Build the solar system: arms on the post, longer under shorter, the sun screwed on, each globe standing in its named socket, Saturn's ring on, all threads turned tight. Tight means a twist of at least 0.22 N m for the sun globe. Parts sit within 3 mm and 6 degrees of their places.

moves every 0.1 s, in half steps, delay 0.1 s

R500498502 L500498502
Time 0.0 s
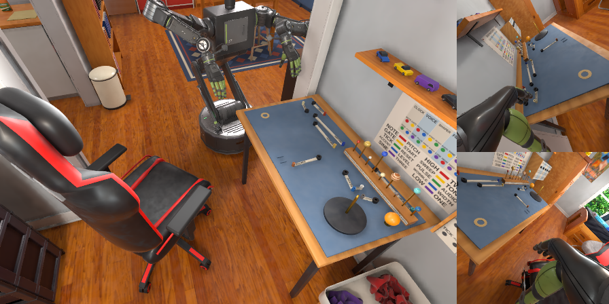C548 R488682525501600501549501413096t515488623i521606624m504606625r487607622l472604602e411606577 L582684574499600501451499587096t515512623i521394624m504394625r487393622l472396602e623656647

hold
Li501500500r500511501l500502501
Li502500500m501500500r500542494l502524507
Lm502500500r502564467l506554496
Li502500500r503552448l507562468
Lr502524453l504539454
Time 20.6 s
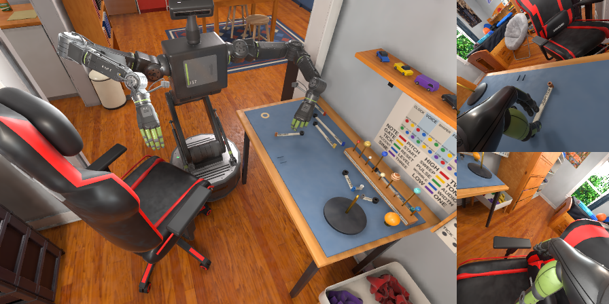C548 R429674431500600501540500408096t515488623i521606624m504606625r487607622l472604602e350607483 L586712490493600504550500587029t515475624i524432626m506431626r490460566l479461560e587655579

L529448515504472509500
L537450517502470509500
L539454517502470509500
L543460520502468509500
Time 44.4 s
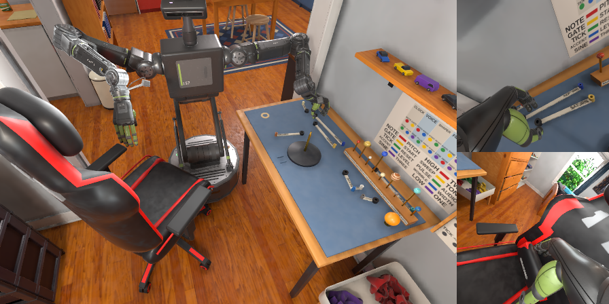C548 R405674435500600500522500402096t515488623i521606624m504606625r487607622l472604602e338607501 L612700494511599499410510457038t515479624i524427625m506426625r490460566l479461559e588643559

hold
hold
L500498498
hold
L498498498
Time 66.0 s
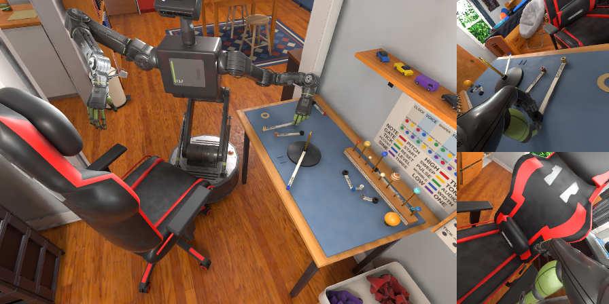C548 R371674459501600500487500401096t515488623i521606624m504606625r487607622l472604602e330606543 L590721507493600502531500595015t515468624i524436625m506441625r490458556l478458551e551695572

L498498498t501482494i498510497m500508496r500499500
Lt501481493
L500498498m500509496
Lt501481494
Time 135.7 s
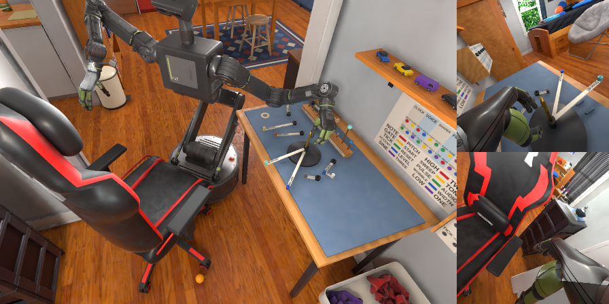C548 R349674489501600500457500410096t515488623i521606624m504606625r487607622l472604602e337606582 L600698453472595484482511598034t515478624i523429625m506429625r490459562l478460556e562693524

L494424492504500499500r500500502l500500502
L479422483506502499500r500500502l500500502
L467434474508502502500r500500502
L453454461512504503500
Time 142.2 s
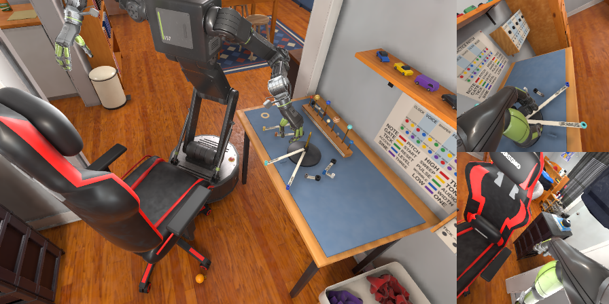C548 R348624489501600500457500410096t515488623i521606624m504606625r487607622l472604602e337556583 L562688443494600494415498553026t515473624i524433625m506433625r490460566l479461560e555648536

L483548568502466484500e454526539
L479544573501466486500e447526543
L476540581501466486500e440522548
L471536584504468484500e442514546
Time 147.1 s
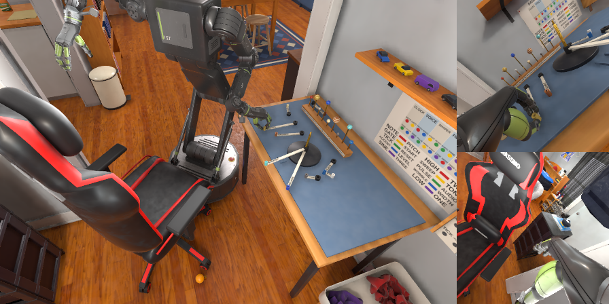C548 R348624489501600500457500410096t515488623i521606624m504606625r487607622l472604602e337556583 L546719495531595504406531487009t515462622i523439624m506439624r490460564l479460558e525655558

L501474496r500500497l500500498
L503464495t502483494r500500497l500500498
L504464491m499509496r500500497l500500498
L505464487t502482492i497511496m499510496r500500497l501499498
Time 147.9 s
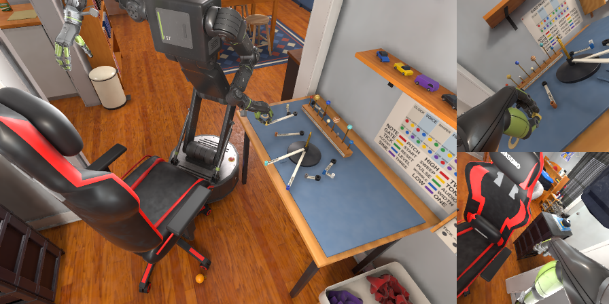C548 R348624489501600500457500410096t515488623i521606624m504606625r487607622l472604602e337557583 L547706491530595504406531487004t517459622i524440625m506441624r491460558l479459553e528654558

L501488494
Lt500481491r500499499l500499499
L500500498
hold
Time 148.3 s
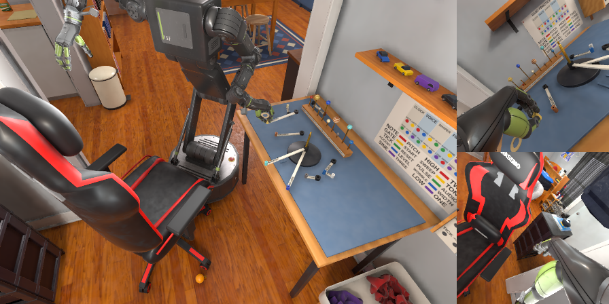C548 R348624489501600500457500410096t515488623i521606624m504606625r487607622l472604602e337556583 L547704490530595504406531487003t517459622i524440625m506441624r490459557l478458551e528654557

Lr500498499 B500500495
B500500483
B500500466
B500500451
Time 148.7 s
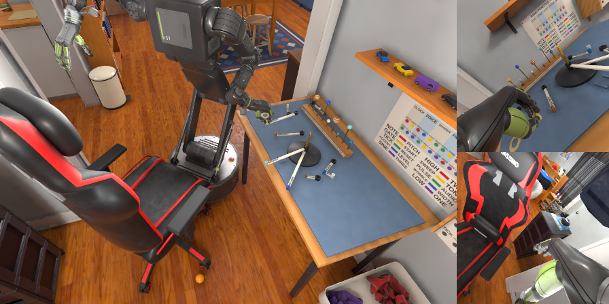C548 R346624493501600500453500411096t515488623i521606624m504606625r487607622l472604602e339556589 L545704487531595503405531490003t517459622i525440625m506441624r490457556l478458551e529654553

B500500441
B500500435
B500500434
B500500437
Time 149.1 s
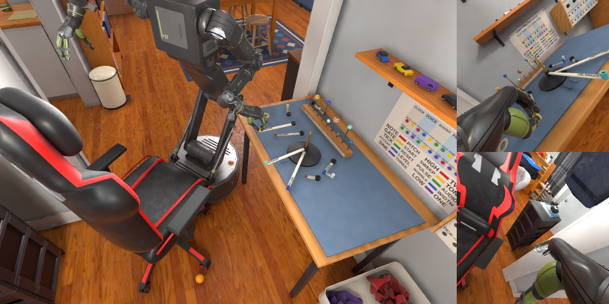C548 R339624514501600500438500422096t515488623i521606624m504606625r487607622l472604602e350557610 L533704471531595497405531508003t517459622i525440625m506441624r490457556l478458551e530654539

B500500445
B500500458
B500500474
hold
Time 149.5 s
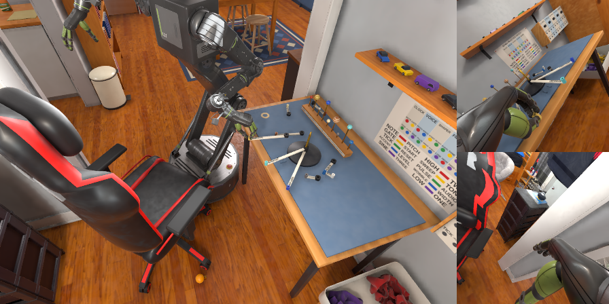C548 R336624532501600499427500432096t515488623i521606624m504606625r487607622l472604602e360557623 L521704460530595492407531522003t517459622i525440625m506441624r490457556l478458551e528654529

hold
L501498496500502500500 B500500500
L504494484505510495500
L507488471512518492500
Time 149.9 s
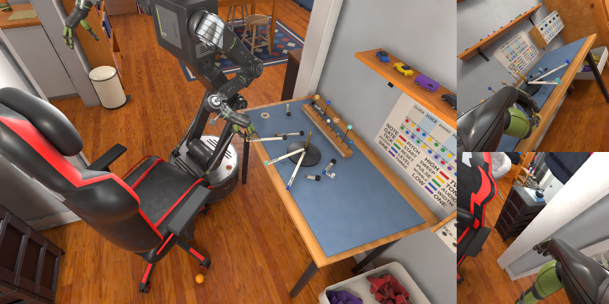C548 R336624533501600500426500433096t515488623i521606624m504606625r487607622l472604602e360556624 L521704459530595492408531525003t517459622i525440625m506441624r490457556l478458551e529654527

L507484461514524491500
L504482454517530489500
L497484450519532488500
L493484449519532490500t499482492i497511496m499510495e508508465
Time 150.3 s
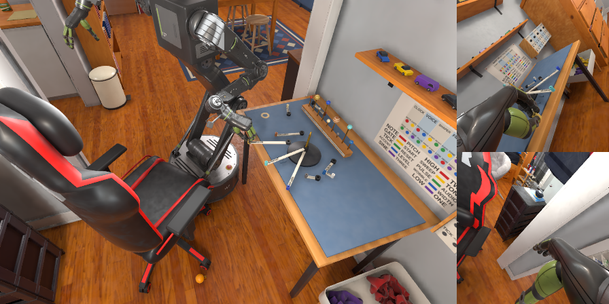C548 R336624533501600500426500433096t515488623i521606624m504606625r487607622l472604602e360556624 L522700450536593496418534546003t517459622i525440625m506441624r490457556l478458551e535653518

L487486448519532490500e488518481
L481486447516530491500e480524481
L477488446518530492500e484522472
L476490443518532492500
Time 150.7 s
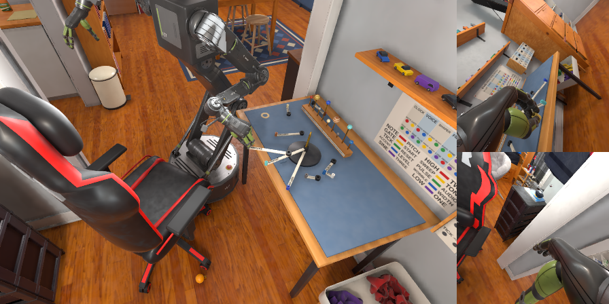C548 R336624533501600500426500433096t515488623i521606624m504606625r487607622l472604602e360556624 L519697439542591500434531568003t517459622i524440625m505442624r490457556l478458551e532658512

L470490440518532492500
L466490441518532492500
L464488441518532494500
L463488438518534494500
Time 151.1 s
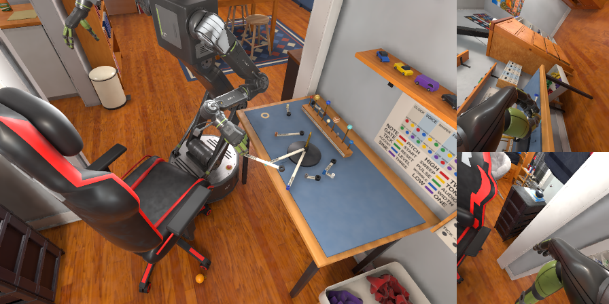C548 R336624532501600500426500433096t515488623i521606624m504606625r487607622l472604602e360556624 L512695427549587502455523586003t517459622i524440625m505441624r490457556l478458551e533659498

L459488437518534494500e503496425
L457486435518532494500e499494422
L457484435518532494500e494492425
L457484435516534493500e492490428
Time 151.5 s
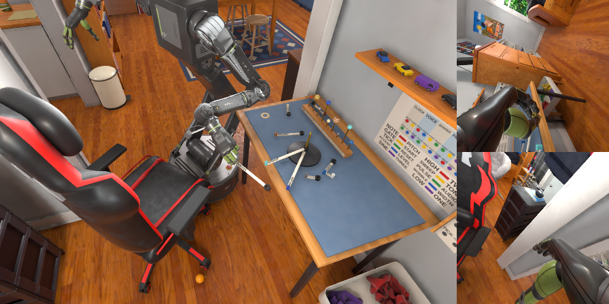C548 R336624532501600500426500433096t515488623i521606624m504606625r487607622l472604602e360556624 L503692412553585501479512597003t516459622i524440625m505441624r490457556l478458551e532658481

L458484433516534493500e489488430
L458482433517532496500e485484429
L460478432515532495500
L462478432515534495500
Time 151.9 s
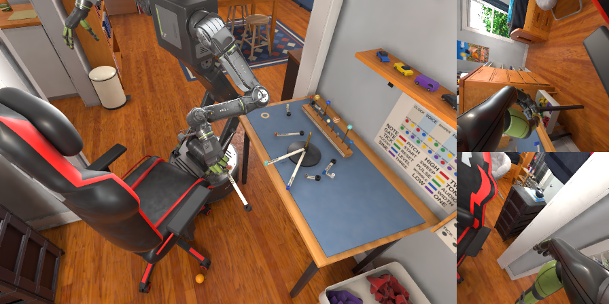C548 R336624532501600500426500433096t515488623i521606624m504606625r487607622l472604602e360556624 L493689397558582498505499600003t516459622i524440625m505441624r490457556l478458551e528655465

L464478430515534495500
L466478431515534495500
L470478432517536496500
L474480433517536498500
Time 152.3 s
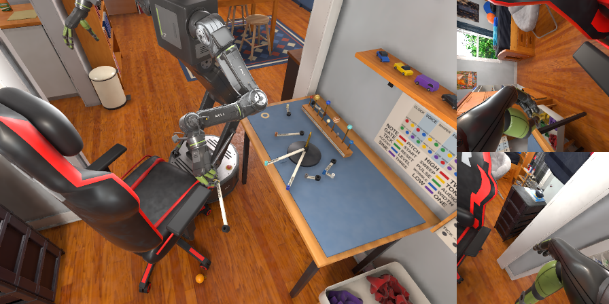C548 R336624532501600500426500433096t515488623i521606624m504606625r487607622l472604602e360556624 L486685382560579493530486594003t516459622i524440625m505441624r490457556l478458551e524649451

L478484434515534499500
L483488437515534499500
L489494438515536499500
L495500441515536499500
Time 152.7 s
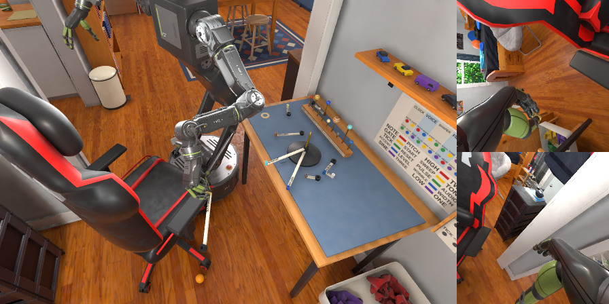C548 R336624532501600500426500433096t515488623i521606624m504606625r487607622l472604602e360556624 L481682367559579487553473580003t516459622i524440625m505441624r490457556l478458551e520643442

L502510445513536499500t499481492i498512496m500511495
L509520449513538499500
L516532456513538499500
L522544464511538498500t503480491i497512496
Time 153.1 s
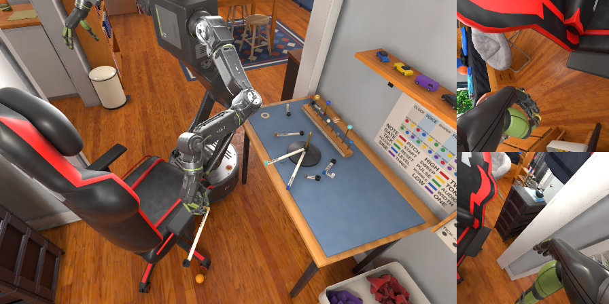C548 R336624532501600500426500433096t515488623i521606624m504606625r487607622l472604602e360556624 L481686354556580480572464559003t515459622i524441625m505441624r490457556l478458551e516638436

L529556474509538496500
L533564481508538494500
L537570490504538491500
L539570499503538488500
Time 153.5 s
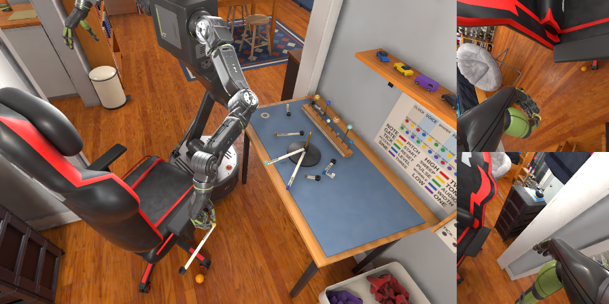C548 R336624532501600500426500433096t515488623i521606624m504606625r487607622l472604602e360556624 L487699348552580470584458534003t516459623i523441625m505442624r490457556l478458551e513639435

L538570506501538488500
L535566510499538487500
L530562513497536485500
L525556516495536485500
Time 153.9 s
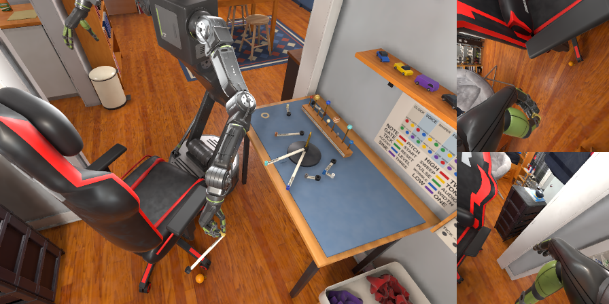C548 R336624532501600500426500433096t515488623i521606624m504606625r487607622l472604602e360556624 L495715348549575456586449509003t517459623i523441625m505442624r490457556l478458551e511642436

L518552518495536485500
L513546517495534485500
L506542518495534485500t500480491m501510496
L498540518495536487500
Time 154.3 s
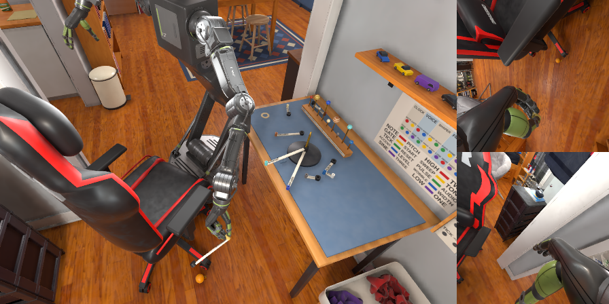C548 R336624532501600500426500433096t515488623i521606624m504606625r487607622l472604602e360556624 L499726351544568441579440489003t517459623i523441625m505442624r490457556l478458551e511645439

L492538519494536488500
L489534520494536488500
L481530522494534490500
L475528521494534490500
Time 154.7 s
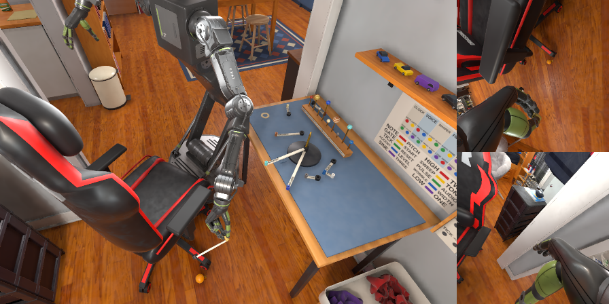C548 R336624532501600500426500433096t515488623i521606624m504606625r487607622l472604602e360556624 L496734354531562428567432471004t516459623i523441625m506441625r490457556l478458551e510649442

L477524519495528493500
L480516514497522495500
L488506508498512498500
hold
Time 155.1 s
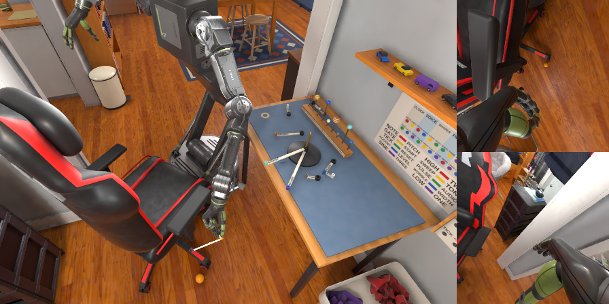C548 R336624532501600500426500433096t515488623i521606624m504606625r487607622l472604602e360556624 L491739357519558421557428461004t516459623i523441625m506441625r490457556l478458551e509651444

hold
hold
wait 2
L501496504
hold
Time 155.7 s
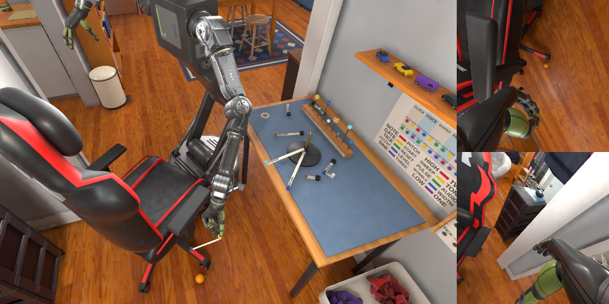C548 R336624532501600500426500433096t515488623i521606624m504606625r487607622l472604602e360556624 L491739358519558421557428461004t516459623i523441625m506441625r490457556l478458551e510651444

hold
hold
R500500502
R500504502e500508500 L500502502e502506500
R502512502e500514502 L500510502e502514500
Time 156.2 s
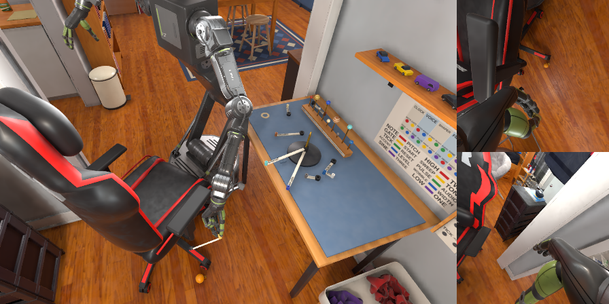C548 R336624532501600500426500433096t515488623i521606624m504606625r487607622l472604602e360557624 L491740358519558421557428461004t516459623i523441625m506441625r490457556l478458551e510651444

R502518502e502520500 L502518502e500520500
R502522502e502526500 L502522500i498512495m500511494e500526500
R500528502e502532500 L500528500e502532500
R500536502e502538500 L500534502e502538500
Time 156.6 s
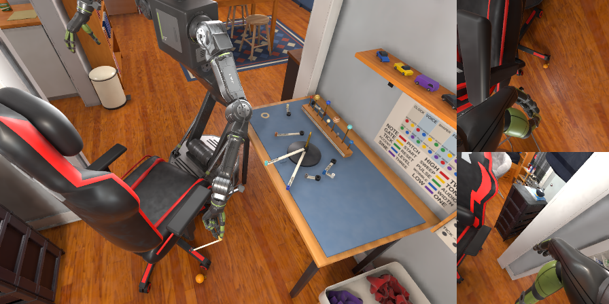C548 R336630532501600500426500433096t515488623i521606624m504606625r487607622l472604602e360563624 L491746358519558421557428461003t516459623i524441625m506442625r490457556l478458551e510657444

R502540502e500540500 L500538500e498540500
R502546502e498544500 L500546500e492544498
R500552502e496546499 L500552502e488548499
R500548502e498544500 L500546502e494544501
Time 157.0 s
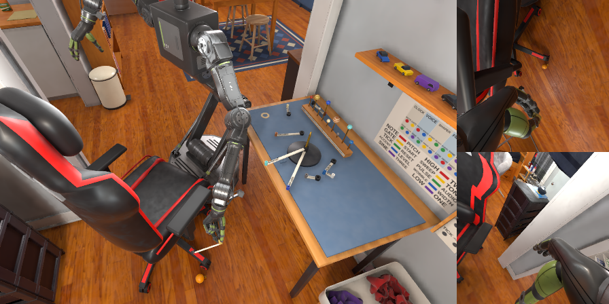C548 R336641532501600500426500433096t515488623i521606624m504606625r487607622l472604602e359572623 L491756358519558421557428461003t516459623i524441625m506442625r490457556l478458551e509667444

R500540502e500540500 L498538500e498540500
R500538502e500540500 L500536500e500540500
R500538500e500540500 L500538502e500540500
R500540500e500540500 L500538502e500540500
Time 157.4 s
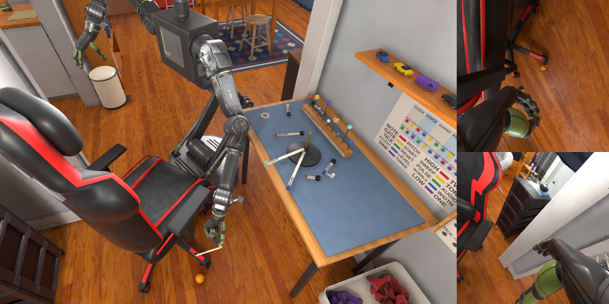C548 R336650532501600500426500433096t515488623i521606624m504606625r487607622l472604602e359581623 L491765358519558421557428461003t516459623i524441625m506442625r490457556l478458551e508676444

R500538502e502540500 L500536500e502540500
R500538502e502542502 L500538500e502540500
R500540502e500542500 L500540500e500540500
R500540500e500540500 L500538500e502540500
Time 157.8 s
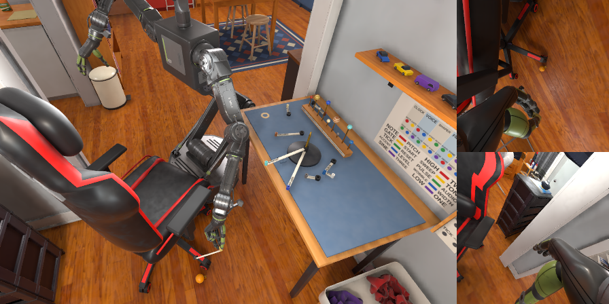C548 R336659532501600500426500433096t515488623i521606624m504606625r487607622l472604602e359591623 L491774358519558421558428461003t516459623i524441625m506442624r490457556l478458551e508685444

R500542500e500542500 L500540502e500542500
R500540502e500540500 L500538500e500540500
R500538502e502540502 L500538500e500540500
R500540500e500542500 L500540500e500542500
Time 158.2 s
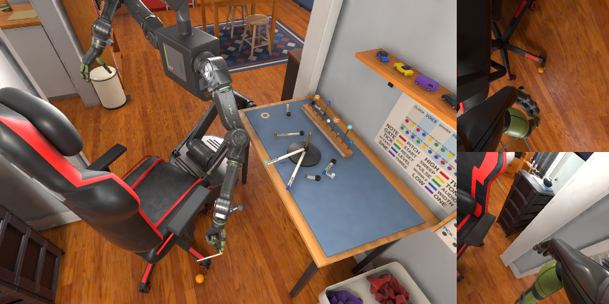C548 R336668532501600500426500433096t515488623i521606624m504606625r487607622l472604602e359600623 L491783358519558421558428461003t516459623i524441625m506442624r490457556l478458551e508694444

R500540500e500542500 L500540502t501480491i498511496e502542500
R500538502e502540500 L500538502e504540501
R498540502e500540500 L500538500e500540500
R498540500e500542500 L498538500e498542500
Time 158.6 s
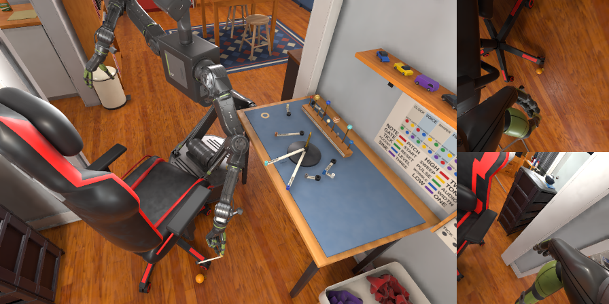C548 R336677532501600500426500433096t515488623i521606624m504606625r487607622l472604602e359609623 L491793358519558421557428461003t516459623i525441625m506442624r490457556l478458551e508703444

R500542500e500542500 L498540500e498542502
R500542500e500542500 L500540500e500542500
R500542500e500542500 L500540500e500542500
R500538502e502542500 L500538500e502540500
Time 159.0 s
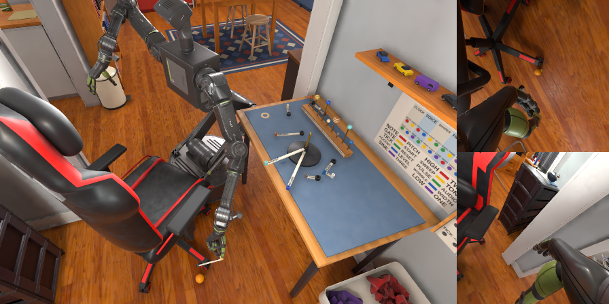C548 R336687532501600500426500433096t515488623i521606624m504606625r487607622l472604602e359618623 L491802358519558421558428461003t516459623i525441625m506442624r490457556l478458551e508713444

R500540502e502542502 L500540502e500540500
R498540500e500540500 L500538500e502540500
R498540500e500540500 L500538500e502542500
R498538500e500540500 L500538500e502542500
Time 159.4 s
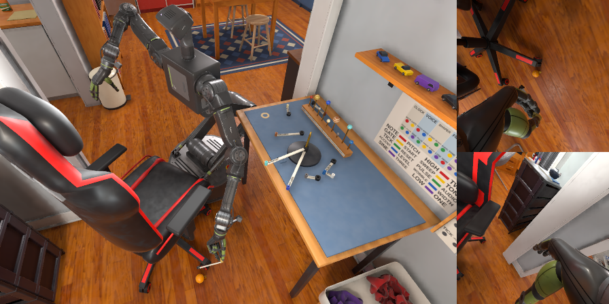C548 R336696532501600500426500433096t515488623i521606624m504606625r487607622l472604602e359627623 L491811358519558421558428461003t516459623i525441625m506442624r490457556l478458551e509722444

R500542500e500542500 L500542502e498542500
R500542500e500542500 L498542502e498540500
R500540502e502542502 L498538500e500540500
R498540502e502540500 L500536498e502540500
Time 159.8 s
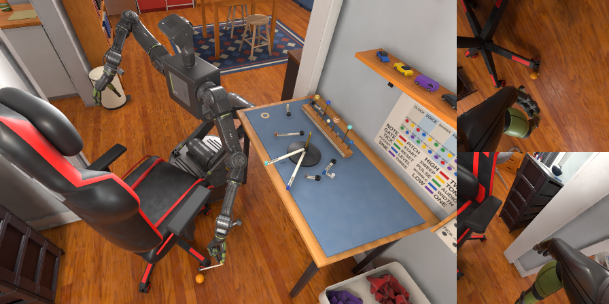C548 R336705532501600500426500433096t515488623i521606624m504606625r487607622l472604602e359636623 L491820358519558421558428461003t516459623i525441625m506442624r490457556l478458551e508731444

R498542500e500542500 L500540500e500542500
R498542500e500542500 L500542500e500542500
R500542500e500542500 L500542500e500542500
R500542500e500542500 L500540500e500542500
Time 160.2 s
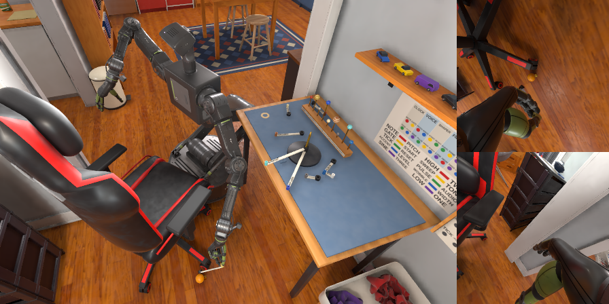C548 R336714532501600500426500433096t515488623i521606624m504606625r487607622l472604602e359646623 L491829358519558421558428461003t516459623i525441625m506442624r490457556l478458551e508740444

R500538500e500542500 L500538500e502542502
R498532500e503540503 L500532502e508538502
R498528500e505536503 L498528502e514536503
R498522500e504526501 L500520500e508526500
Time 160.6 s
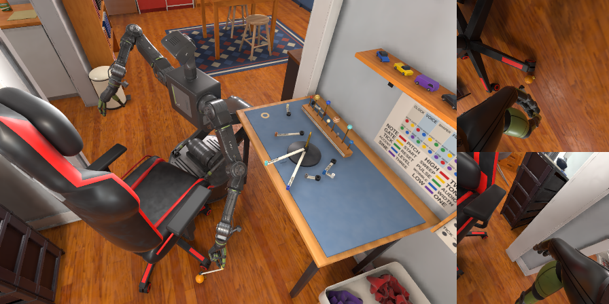C548 R336722532501600500426500433096t515488623i521606624m504606625r487607622l472604602e360654624 L491837358519558421558428461003t516459623i525441625m506442624r490457556l478458551e510749444

R498514500e502516500 L500514500e502516500
R498506500 L500504498
hold
L500500500
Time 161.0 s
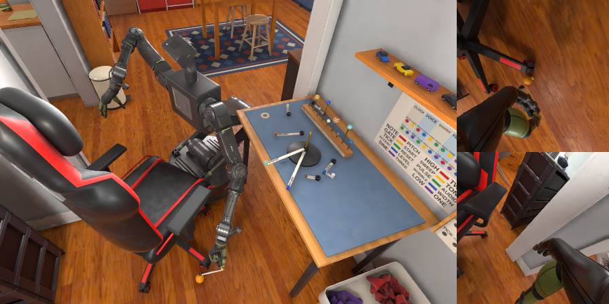C548 R336724532501600500426500433096t515488623i521606624m504606625r487607622l472604602e360656623 L491839358519558421557428461003t516459623i525441625m506442624r490457556l478458551e510751444

hold
hold
hold
R500506502 L500504500
R498518502e500520502 L500516500e500518500
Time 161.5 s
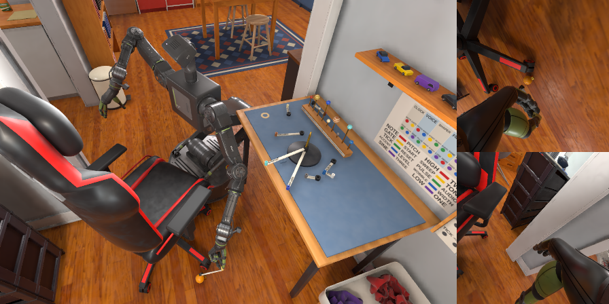C548 R336724532501600500426500433096t515488623i521606624m504606625r487607622l472604602e360657624 L491839358519558421558428461003t516459623i525441625m506442624r490457556l478458551e510751444

R498532500e502536500 L498530500e504534501
R500540500e502542500 L500540502e504544501
R500540500e500540500 L500540500e502542500
R498532500e500534500 L500532500e502534500
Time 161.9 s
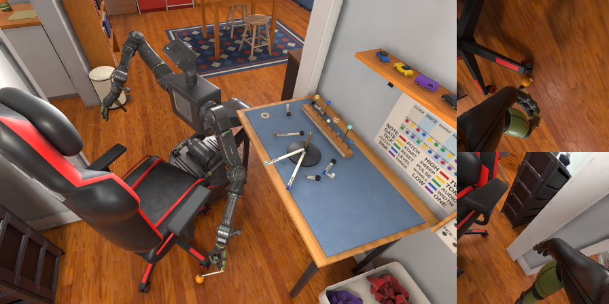C548 R336731532501600500426500433096t515488623i521606624m504606625r487607622l472604602e360665624 L491847358519558421558428461003t516459623i525441625m506442624r490457556l478458551e510760444

R498516500 L500514498e502518500
Le500504500
L500498500
hold
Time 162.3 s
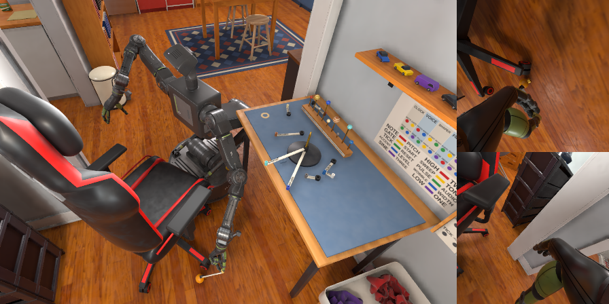C548 R336734532500600500426500433096t515488623i521606624m504606625r487607622l472604602e360667624 L491850358519558421557428461003t516459623i525441625m506442624r490457556l478458551e510762444

hold
L488506508497498503500
L478512514496494509500
L474514517495490511500
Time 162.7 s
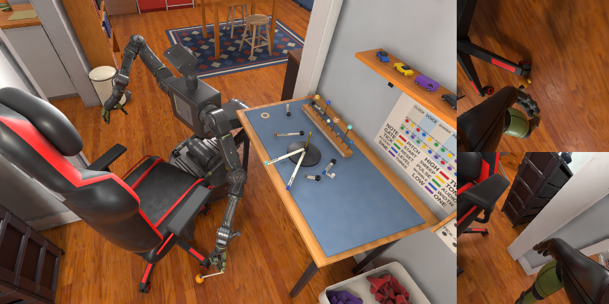C548 R336734532501600500426500433096t515488623i521606624m504606625r487607622l472604602e360667624 L490851359519558421559429462003t516459623i525441625m506442624r490457556l478458551e511763446

L474514517495490511500
L475518519498490510500
L477520519500490510500
L480526524502490511500
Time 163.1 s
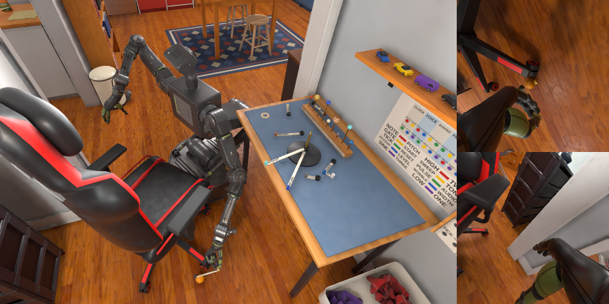C548 R336734532501600500426500433096t515488623i521606624m504606625r487607622l472604602e360667624 L484854363520558421568434469003t516459623i525441625m506442624r490457556l478458551e510766449

L484528525504488511500
L490530526506488510500
L497530524509490506500
L503528521508492502500
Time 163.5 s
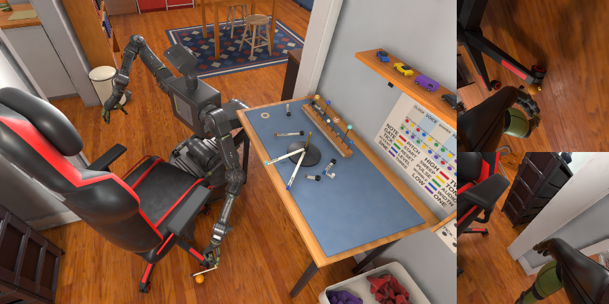C548 R336734532501600500426500433096t515488623i521606624m504606625r487607622l472604602e360667624 L482861369523562425575440473003t516459623i525441625m506442624r490457556l478458551e507769451

L506524518502494498500
L509518516497496495500
L508508510495500493500
L505502503492504492500
